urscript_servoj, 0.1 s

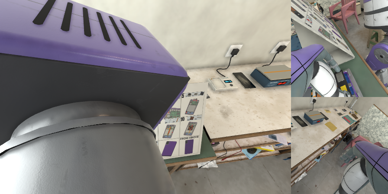R joints 123 24 -65 126 -97 113 -83, 355 -11 1254, 0 0 -100, 100 0 0, 96, tips 15 -12 123, 21 106 124, 4 106 125, -13 107 122. L joints -5 84 -127 114 73 86 -30, -144 297 911, -6 -27 -96, -98 22 0, 33, tips 15 -14 125, 15 -79 126, 6 -45 67, -10 -41 59. Torso joints 496. Base. Head 70 50. Camera 75 73 1385, 22 61 -76, 94 -34 0
servoj([2.1463, 0.4128, -1.1429, 2.1993, -1.6961, 1.9803, -1.4531]) # right
rq_move(0) # right
set_thumb([0.015, -0.012, 0.123]) # right
set_index([0.021, 0.106, 0.124]) # right
set_middle([0.004, 0.106, 0.125]) # right
set_ring([-0.013, 0.107, 0.122]) # right
servoj([-0.0955, 1.4641, -2.2198, 1.9932, 1.2795, 1.5026, -0.5276]) # left
rq_move(169) # left
set_thumb([0.015, -0.014, 0.125]) # left
set_index([0.015, -0.079, 0.126]) # left
set_middle([0.006, -0.045, 0.067]) # left
set_ring([-0.010, -0.041, 0.059]) # left
set_torso([0.496])
set_base([0.000, 0.000, 0.0000])
set_head([1.2256, 0.8674])

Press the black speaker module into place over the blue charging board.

servoj([-0.0933, 1.4286, -2.2075, 1.9739, 1.3040, 1.4921, -0.5358]) # left
rq_move(210) # left
set_thumb([0.015, -0.019, 0.124]) # left
set_index([0.015, -0.073, 0.125]) # left
set_base([0.000, 0.000, -0.0001])
